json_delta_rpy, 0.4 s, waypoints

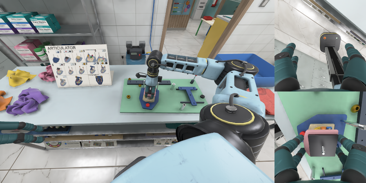R 409 -332 104, 0 0 -100, 71 -70 0, 74, tips 19 -45 131, 19 45 131, -19 45 131, -19 -46 131. L 350 216 275, 0 0 -100, 0 -100 0, 112, tips 19 66 131, 19 -66 131, -19 -66 131, -19 66 131. Base. Head -33 50. Camera 118 -43 573, 54 -35 -76, -55 -84 0

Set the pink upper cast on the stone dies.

{"right": {"position": {"x": 0.5, "y": 0.2, "z": -5.2}, "rotation": {"roll": 0.1, "pitch": -0.1, "yaw": 0.3}, "grip": 0.56, "thumb": {"thumb_x": 0.0, "thumb_y": 1.5, "thumb_z": 0.0}, "index": {"index_x": 0.0, "index_y": -3.0, "index_z": 0.0}, "middle": {"middle_x": 0.0, "middle_y": -3.0, "middle_z": 0.0}, "ring": {"ring_x": 0.0, "ring_y": 3.0, "ring_z": 0.0}}, "left": {"position": {"x": -0.1, "y": 0.1, "z": 0.0}}}
